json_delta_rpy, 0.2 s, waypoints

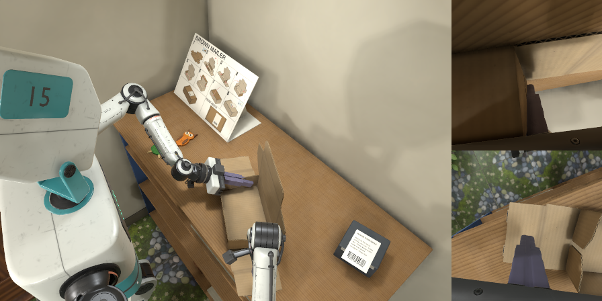R 419 -243 68, 3 6 -100, 35 93 6, 0. L 581 57 32, 83 -32 -45, 35 94 0, 2. Base. Camera 180 -496 979, 32 58 -75, 87 -49 0

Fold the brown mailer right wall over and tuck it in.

{"right": {"position": {"x": -28.3, "y": -55.2, "z": -40.0}, "rotation": {"roll": -3.5, "pitch": 1.6, "yaw": 0.0}}, "left": {"position": {"x": -0.2, "y": -0.2, "z": -2.0}, "rotation": {"roll": 0.0, "pitch": 0.2, "yaw": 0.3}, "grip": 0.00}, "base": {"forward": -0.3, "left": 0.0, "turn_left": 0.0}}
